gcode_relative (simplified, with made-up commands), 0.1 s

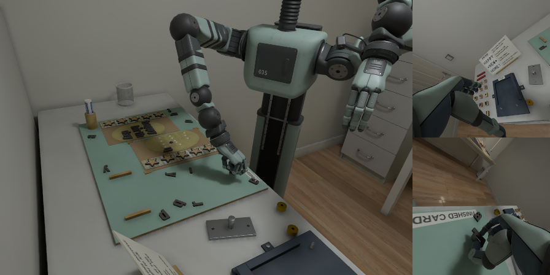R 438 21 30, 0 0 -100, 3 100 0, 8, tips 15 24 90, 15 53 91, 6 37 54, -9 35 48. L 504 296 346, 0 0 -100, -100 0 0, 81, tips 13 10 103, 18 -89 104, 3 -89 105, -11 -90 102. Base. Camera 1115 298 584, -75 -43 -50, -52 85 5

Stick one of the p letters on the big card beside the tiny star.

T1 G91 G1 X0.0 Y0.0 Z0.0 A0.0 B0.0 C0.0 S0.0
T1 M100 (middle) 0.0 1.0 -0.5
T1 M100 (ring) 0.0 0.9 -0.6
